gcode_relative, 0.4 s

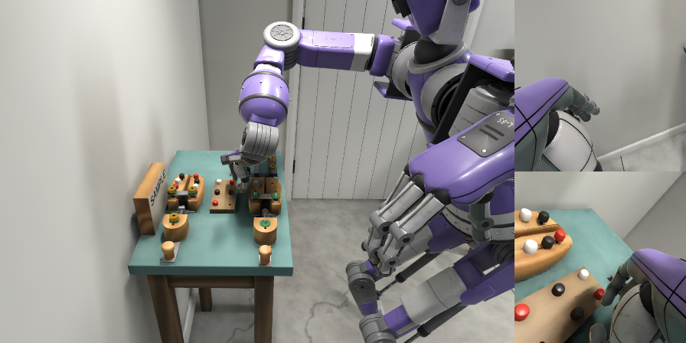R 497 -90 41, 2 -6 -100, 38 -92 6, 14, tips 17 26 106, 17 67 108, 7 44 74, -10 40 66. L 269 441 332, 0 0 -100, -98 -18 0, 96, tips 15 12 123, 21 -106 124, 4 -106 125, -13 -107 122. Base. Camera 438 709 573, 1 -85 -52, -100 -1 0

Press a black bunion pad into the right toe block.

T1 G91 G1 X14.6 Y1.1 Z-8.9 A-0.1 B0.2 C-0.1 S13.7
